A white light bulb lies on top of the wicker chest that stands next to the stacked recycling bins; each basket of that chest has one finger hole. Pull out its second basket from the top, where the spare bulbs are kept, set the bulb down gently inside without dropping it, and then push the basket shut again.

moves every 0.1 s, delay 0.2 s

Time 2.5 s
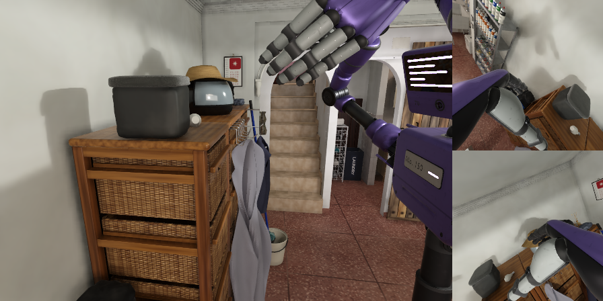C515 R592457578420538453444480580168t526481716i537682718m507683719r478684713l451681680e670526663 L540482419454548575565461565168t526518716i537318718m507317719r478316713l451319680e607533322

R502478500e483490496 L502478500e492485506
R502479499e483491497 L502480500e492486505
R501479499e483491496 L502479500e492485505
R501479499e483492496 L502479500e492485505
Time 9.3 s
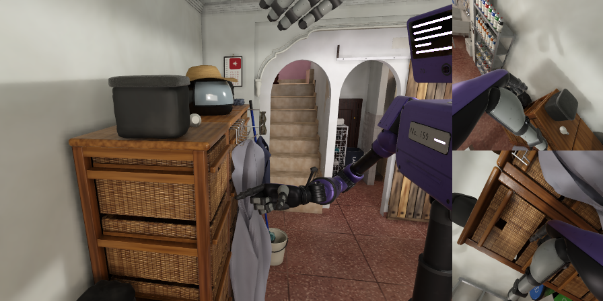C515 R532633515440496420420506560122t526481716i527682717m511576630r482570615l463569604e684656638 L539455419454548575565461565168t526519716i537318718m507317719r478316713l451319680e606505322

R496548499497501499500e519528460
R497539501e518527458
R498527501499502498500e512520464
R499513502e500509479
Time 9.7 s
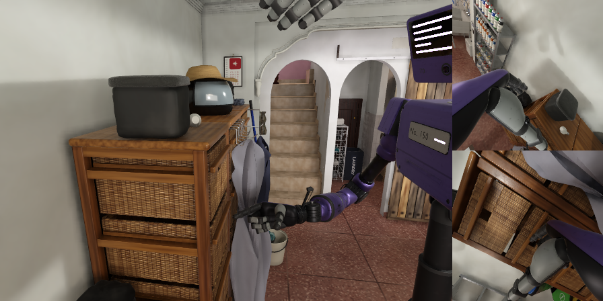C515 R530654513443491419418507557122t526481716i527682717m511576630r482570615l463569604e696668625 L539455419454548574565461565168t526518716i537318718m507317719r478316713l451319680e606505322

Re491501493
R500499502500503499500e486497499
Re486497500
R500500500
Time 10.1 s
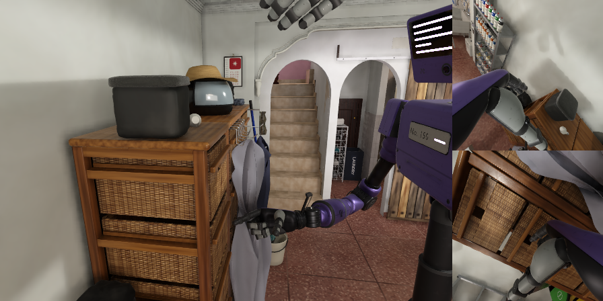C515 R530659514442491419419508558122t526481716i527682717m511576630r482570615l463569604e703674615 L540455419454548575565461565168t526519716i537318718m507317719r478316713l451319680e606505322

hold
hold
hold
hold
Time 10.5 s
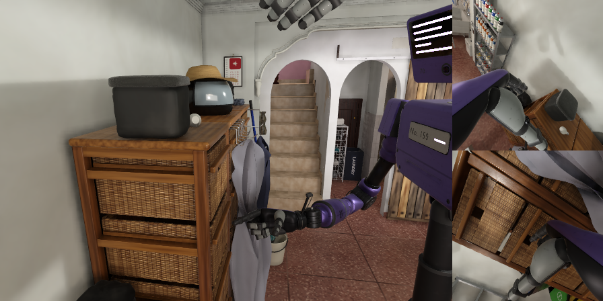C515 R529660514441491420420509559122t526481716i527682717m511576630r482570615l463569604e703673616 L539455419454548575565461565168t526518716i537318718m507317719r478316713l451319680e606505322

hold
hold
hold
hold
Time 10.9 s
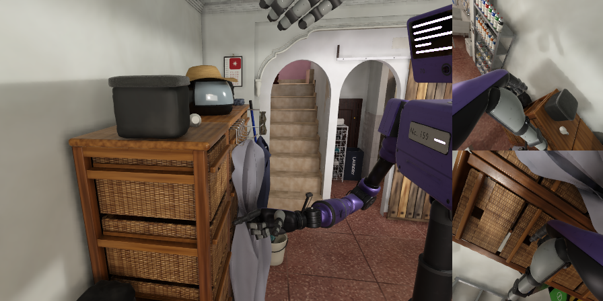C515 R529660514441491420420509559122t526481716i527682717m511576630r482570615l463569604e702673616 L539455419454548575565461565168t526519716i537318718m507317719r478316713l451319680e606505322

hold
hold
hold
hold
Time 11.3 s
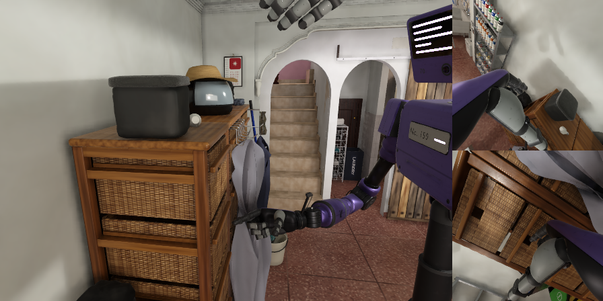C515 R529660514441491420420509559122t526481716i527682717m511576630r482570615l463569604e702673616 L539455419454548575565461565168t526518716i537318718m507317719r478316713l451319680e606505322

hold
hold
hold
hold
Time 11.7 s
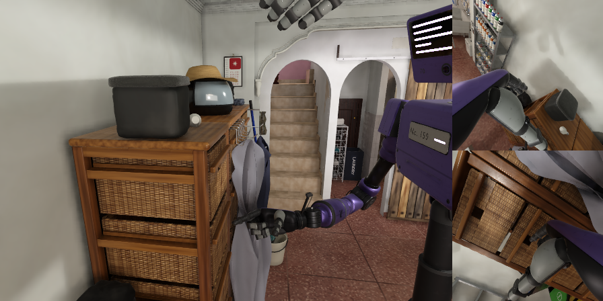C515 R529660514441491420420509559122t526481716i527682717m511576630r482570615l463569604e702673616 L539455419454548575565461565168t526519716i537318718m507317719r478316713l451319680e606505322

hold
hold
hold
hold
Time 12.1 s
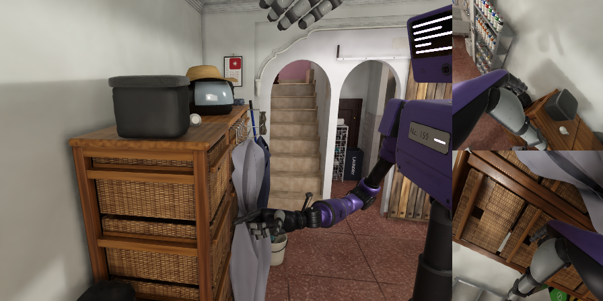C515 R529660514441491420420509559122t526481716i527682717m511576630r482570615l463569604e702673616 L539455419454548575565461565168t526519716i537318718m507317719r478316713l451319680e606505322

hold
hold
hold
hold
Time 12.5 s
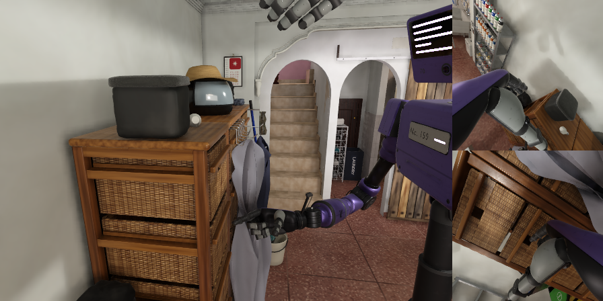C515 R529660514441491420420509559122t526481716i527682717m511576630r482570615l463569604e702673616 L539455419454548575565461565168t526519716i537318718m507317719r478316713l451319680e606505322

hold
hold
hold
hold
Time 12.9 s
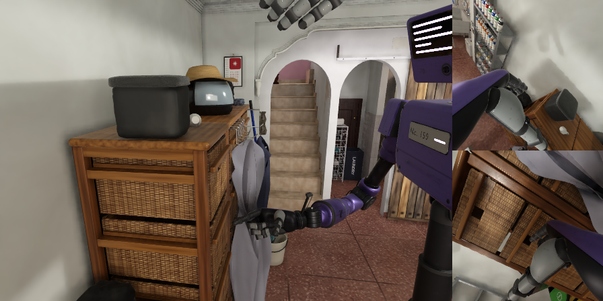C515 R529660514441491420420509559122t526481716i527682717m511576630r482570615l463569604e702673616 L539455419454548575565461565168t526518716i537318718m507317719r478316713l451319680e606505322

hold
hold
hold
hold
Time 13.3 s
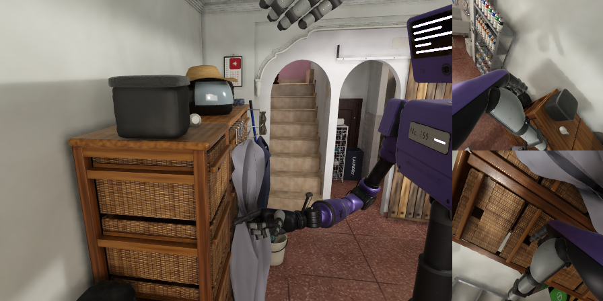C515 R529660514441491420420509559122t526481716i527682717m511576630r482570615l463569604e702673616 L539455419454548575565461565168t526519716i537318718m507317719r478316713l451319680e606505322

hold
hold
hold
hold
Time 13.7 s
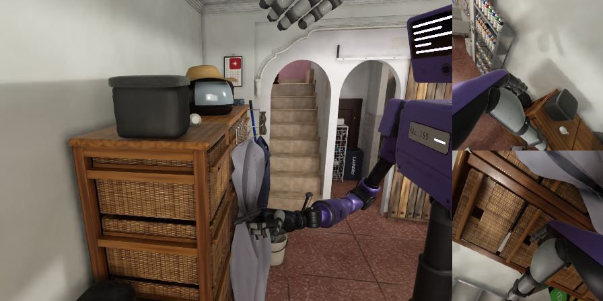C515 R529660514441491420420509559122t526481716i527682717m511576630r482570615l463569604e702673616 L539455419454548575565461565168t526519716i537318718m507317719r478316713l451319680e606505322

hold
hold
hold
hold
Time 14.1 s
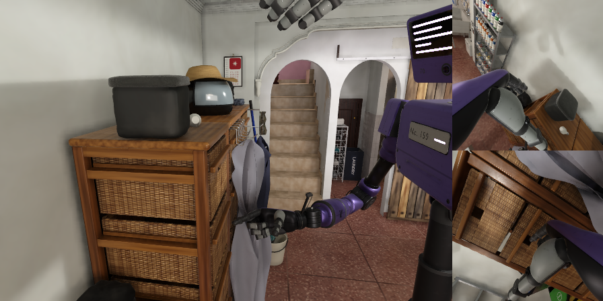C515 R529660514441491420420509559122t526481716i527682717m511576630r482570615l463569604e702673616 L539455419454548575565461565168t526518716i537318718m507317719r478316713l451319680e606505322

hold
hold
hold
hold
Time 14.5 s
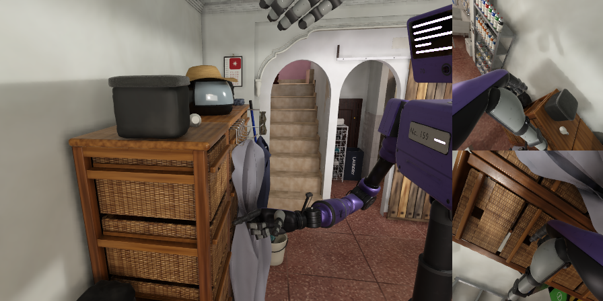C515 R529660514441491420420509559122t526481716i527682717m511576630r482570615l463569604e702673616 L539455419454548575565461565168t526519716i537318718m507317719r478316713l451319680e606505322

hold
hold
hold
hold
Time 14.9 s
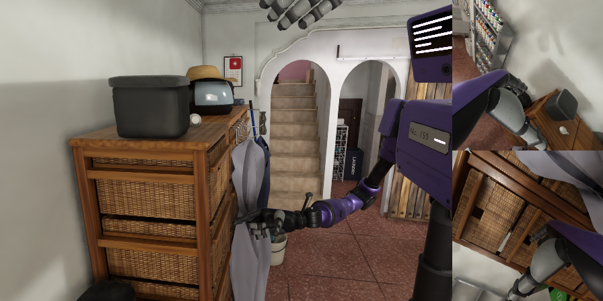C515 R529660514441491420420509559122t526481716i527682717m511576630r482570615l463569604e702673616 L539455419454548575565461565168t526519716i537318718m507317719r478316713l451319680e606505322

hold
hold
hold
hold
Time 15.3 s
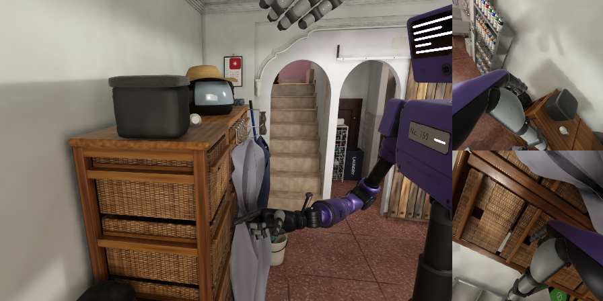C515 R529660514441491420420509559122t526481716i527682717m511576630r482570615l463569604e702673616 L539455419454548575565461565168t526519716i537318718m507317719r478316713l451319680e606505322

hold
R493499497e486502487
R484500494e482505477
R480500491e479506472
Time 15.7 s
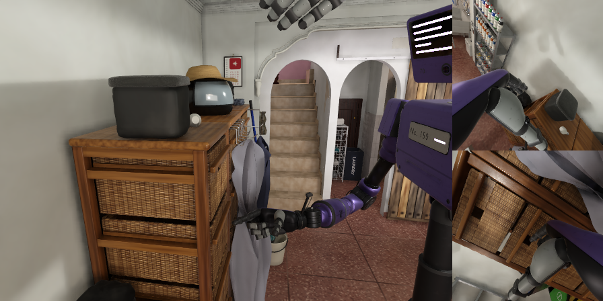C515 R529660514441491420420509559122t526481716i527682717m511576630r482570615l463569604e702673616 L539455419454548575565461565168t526518716i537318718m507317719r478316713l451319680e606505322

R481501491e479504473
R482500492e478503473
R482500493e478502474
R484500492e478501476
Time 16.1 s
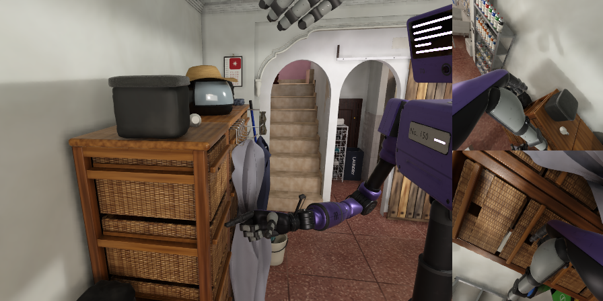C515 R520660510442490419419508558122t526481716i527682717m511576630r482570615l463569604e698676606 L539455419454548575565461565168t526518716i537318718m507317719r478316713l451319680e606505322

R486499491e480500477
R488499490e481500477
R490500490e482500477
R490499490e481498481
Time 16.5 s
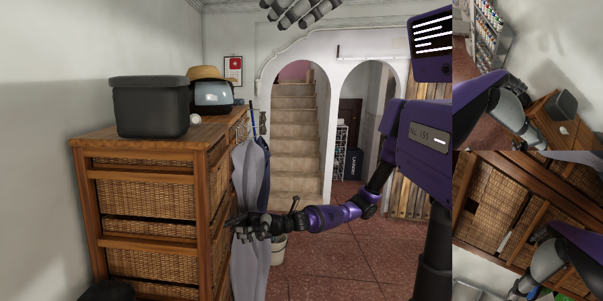C515 R512661507442490419419508558122t526481716i527682717m511576630r482570615l463569604e694678596 L539455419454548574565461565168t526519716i537318718m507317719r478316713l451319680e606505322

R490499490e479497484
R489498490e478496485
R490499490e478495487
R496498490e483496488
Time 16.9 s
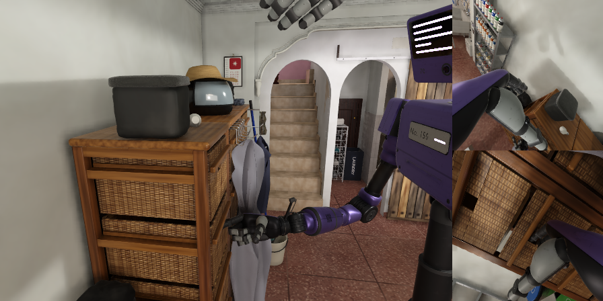C515 R507661503441490420419508558122t526481716i527683717m511576630r482570615l463569604e690678589 L540455419454548575565461565168t526518716i537318718m507317719r478316713l451319680e606505322

R503500490e489498491
R510499491e495499493
R515499492i499496501e499500495
R523499492i499493502e506502497
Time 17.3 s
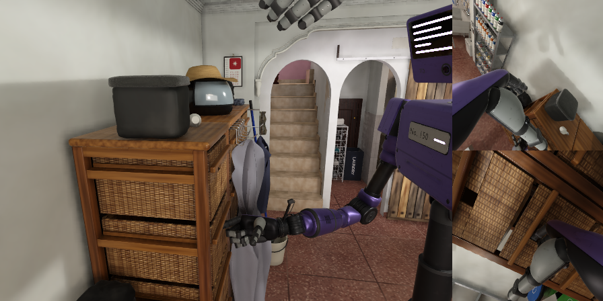C515 R505661499441491420420508559124t526481716i527687716m511576630r482570615l463569604e687678585 L539455419454548575565461565168t526519716i537318718m507317719r478316713l451319680e606505322

R530499491i499492503e512504498
R537500491i499491503e519505497
R542500490i499490503e525506496
R548500489i499489504
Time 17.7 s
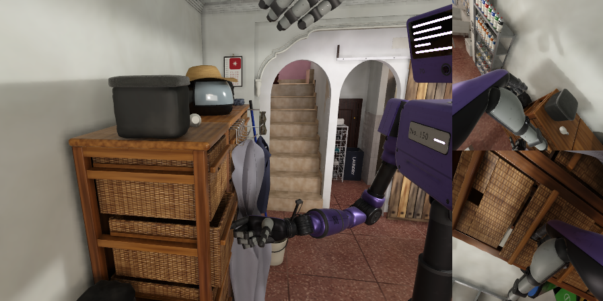C515 R514661497440492421420508560125t526481716i527688715m511576630r482570615l463569604e694680585 L539455419454548575565461565168t526518716i537318718m507317719r478316713l451319680e606505322

R551500488i499491503
R551499488i499491503
R551499487i499490503e535504492
R552500487e535502493
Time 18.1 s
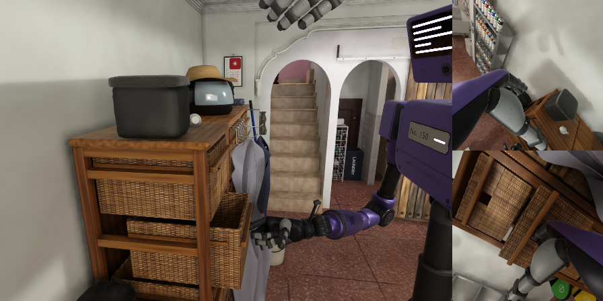C515 R534661494439493421421508560122t526481716i527684717m511576630r482570615l463569604e711683585 L539455419454548575565461565168t526519716i537318718m507317719r478316713l451319680e606505322

R552500487e538501489
R552500487i499492502
R551499487
R548499488e536495487
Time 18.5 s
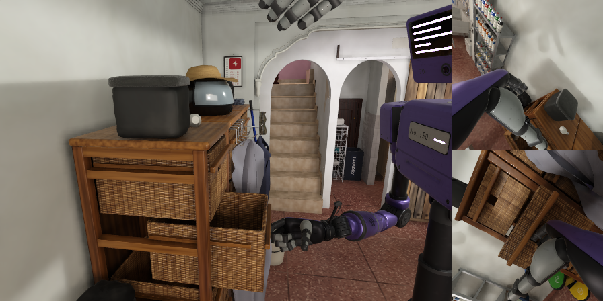C515 R555661490439493421421509560121t526481716i527681718m511576630r482570615l463569604e732684582 L539455419454548575565461565168t526519716i537318718m507317719r478316713l451319680e606505322

R543500489i499492502
R536500491i500491502
R529500493i500491502
R525500494i500491503
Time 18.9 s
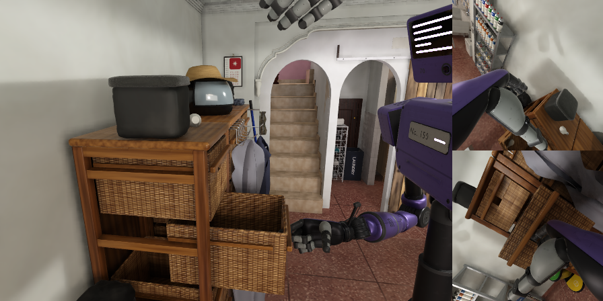C515 R574661487439493421421509560120t526481716i526679718m511576630r482570615l463569604e753681576 L539455419454548575565461565168t526519716i537318718m507317719r478316713l451319680e606505322

R522500496i501489503
R517500501i501489503e500500508
R514499505e494502516
R514499509e496501517
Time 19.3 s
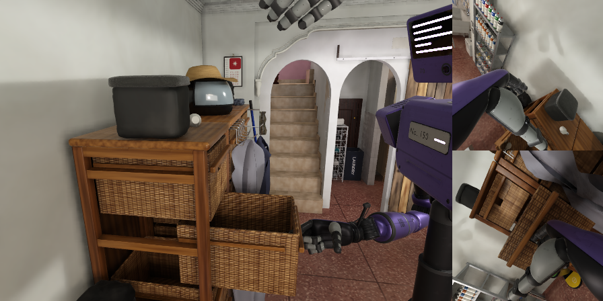C515 R583661486440492421420509560117t526481716i526674720m511576630r482570615l463569604e766677570 L539455419454548575565461565168t526518716i537318718m507317719r478316713l451319680e606505322

R517500512e501499515
R520500513e505498513
R522500512i500496501e508497510
R522499511i500504499e510495506
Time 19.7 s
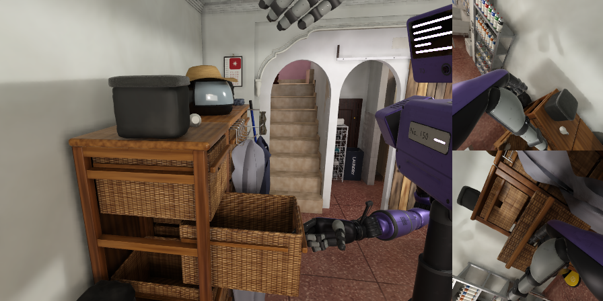C515 R589660491440492420420509559115t526481716i527670721m511576630r482570615l463569604e772675574 L539455419454548575565461565168t526518716i537318718m507317719r478316713l451319680e606505322

R524499511i500513497e513493502
R529499509i500513497e519490497
R534499507i500509498e525486490
R532498505e523486488
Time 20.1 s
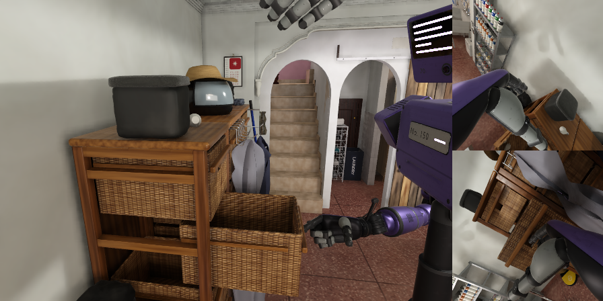C515 R599660496441492420420509559119t526481716i527677719m511576630r482570615l463569604e783670575 L539455419454548575565461565168t526518716i537318718m507317719r478316713l451319680e606505322

R527498504e515490490
R516499502e501499499
hold
hold
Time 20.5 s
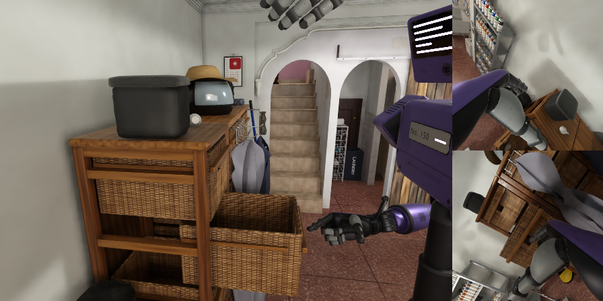C515 R611659498440493420420509559120t526481716i527680718m511576630r482570615l463569604e799660567 L540455418454548575565461565168t526518716i537318718m507317719r478316713l451319680e606505322

hold
hold
hold
R504500499
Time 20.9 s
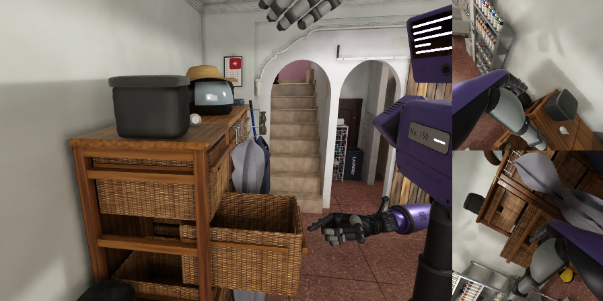C515 R611659499441491420419509559120t526481716i527680718m511576630r482570615l463569604e801658564 L539455419454548575565461565168t526518716i537318718m507317719r478316713l451319680e606505322

R505500499
hold
hold
hold
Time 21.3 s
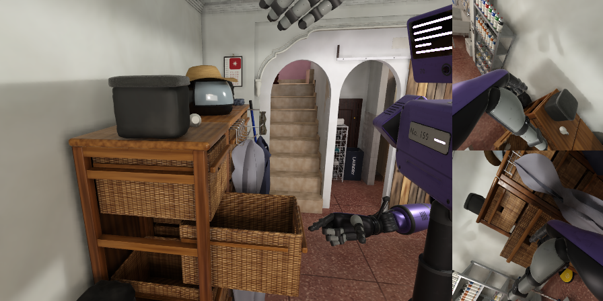C515 R611659499441491420420509559120t526481716i527680718m511576630r482570615l463569604e802657562 L539455419454548575565461565168t526518716i537318718m507317719r478316713l451319680e606505322

hold
hold
hold
hold
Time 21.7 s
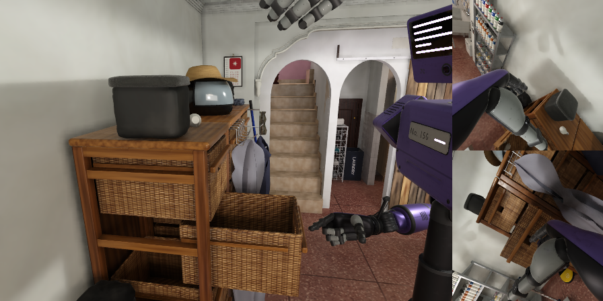C515 R611659499441491420420509559120t526481716i527680718m511576630r482570615l463569604e802657561 L539455419454548575565461565168t526519716i537318718m507317719r478316713l451319680e606505322

hold
hold
hold
hold
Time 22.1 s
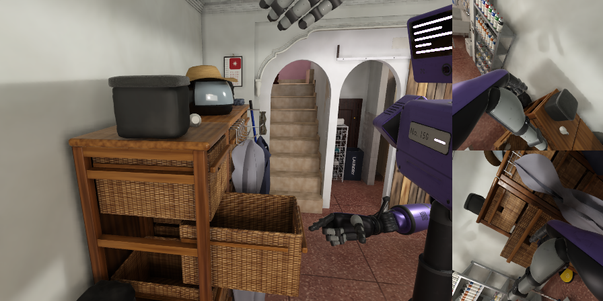C515 R611659498441491420420509559120t526481716i527680718m511576630r482570615l463569604e802657561 L539455419454548575565461565168t526519716i537318718m507317719r478316713l451319680e606505322

hold
hold
hold
hold
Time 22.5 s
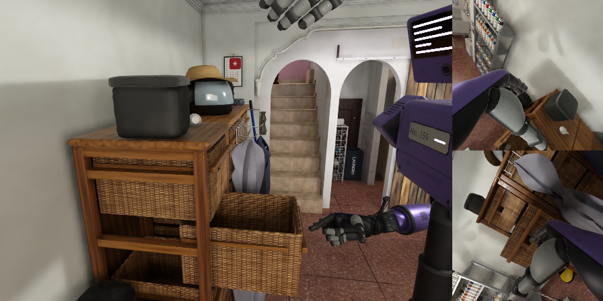C515 R611659498441491420420509559120t526481716i527680718m511576630r482570615l463569604e802657561 L539455419454548575565461565168t526518716i537318718m507317719r478316713l451319680e606505322

hold
hold
hold
hold
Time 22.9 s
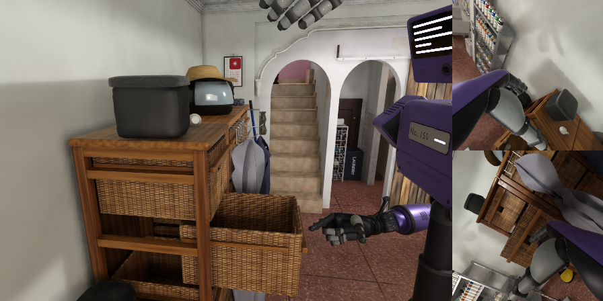C515 R611659498441491420420509559120t526481716i527680718m511576630r482570615l463569604e802657561 L539455419454548575565461565168t526519716i537318718m507317719r478316713l451319680e606505322

hold
hold
hold
hold
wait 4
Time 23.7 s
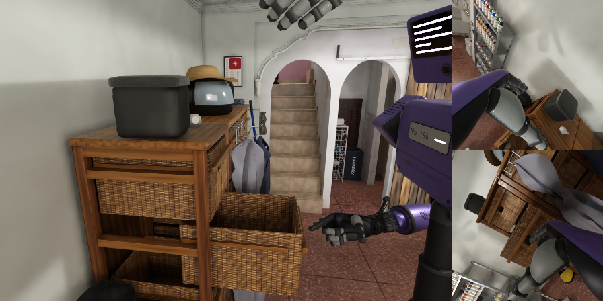C515 R611659498441491420420509559120t526481716i527680718m511576630r482570615l463569604e802657561 L539455419454548575565461565168t526519716i537318718m507317719r478316713l451319680e606505322

hold
hold
hold
hold
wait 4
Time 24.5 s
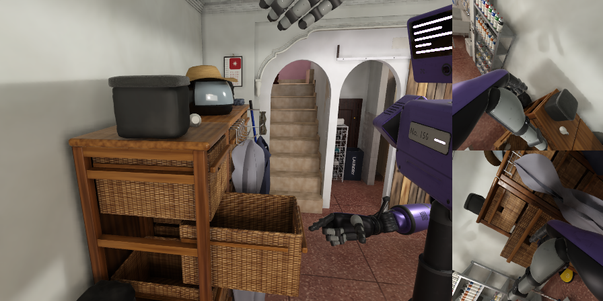C515 R611659498441491420420509559120t526481716i527680718m511576630r482570615l463569604e802657561 L539455419454548575565461565168t526519716i537318718m507317719r478316713l451319680e606505322

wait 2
Ri503503499m499501513
Ri508503500m498517552
Ri511504500m498565581
Ri511504499m501601568
Rm502586531
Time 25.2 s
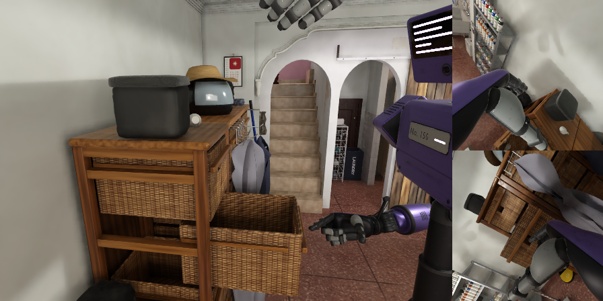C515 R611659498441491420420509559120t526481716i531678719m509577652r482570615l463569604e802657561 L539455419454548575565461565168t526518716i537318718m507317719r478316713l451319680e606505322

Ri503501500m502536504
Rm501512499
hold
R502496498500499501500t500506501i500490501m500493500
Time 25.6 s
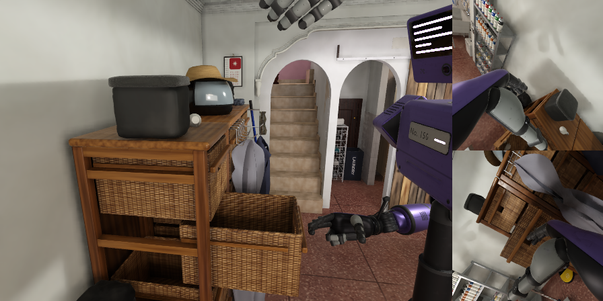C515 R611659499440491420420509559168t526481716i541683718m511678719r482570615l463569604e802657561 L539455419454548575565461565168t526519716i537318718m507317719r478316713l451319680e606505322

R501486496500496503500t500512501i500488501m500487500
R500474495501493506500t500515501i500488500m500487500
R499465495502490508500t500513500i500489500m500488500e443530591
R498459495503488509500t500513500i500488500m500488500e430528600
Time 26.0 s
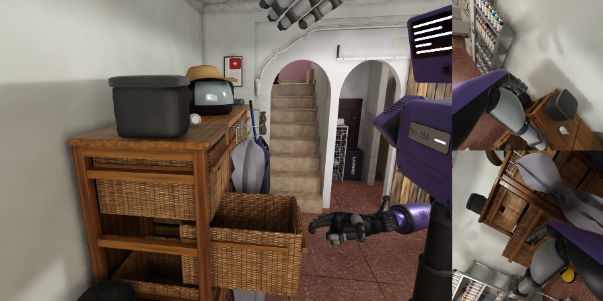C515 R611656497443490419418507557158t526488717i541673720m511672719r482570615l463569604e800659566 L540455418454548575565461565168t526518716i537318718m507317719r478316713l451319680e606505322

R496458496503488509500t500513500i500488500m500488500e422523595
R495458496504487509500t500513500i500488500m500488500e416516589
R492461498504489508500t500512500i500488500m500488500e415509578
R490465500505491507500t500511500i500488500m500488500e418502567
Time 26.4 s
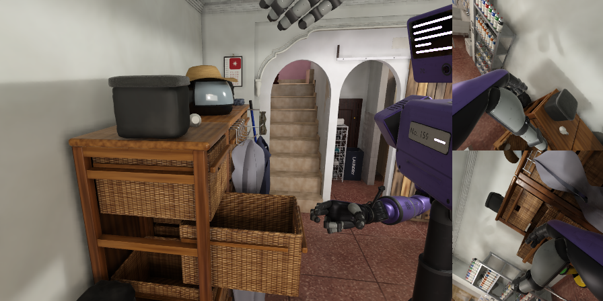C515 R610639495456487411411496545125t526506717i541658719m511657719r482570615l463569604e781667598 L540455419454548575565461565168t526518716i537318718m507317719r478316713l451319680e606505322

R488468502505492507500t500511500i500488500m500488500e420496558
R486468503505492506500t500509500i500495500m500495500e422491552
R483470504505493505500t500503500i500495500m500496500
R481471505505494505500t500502500
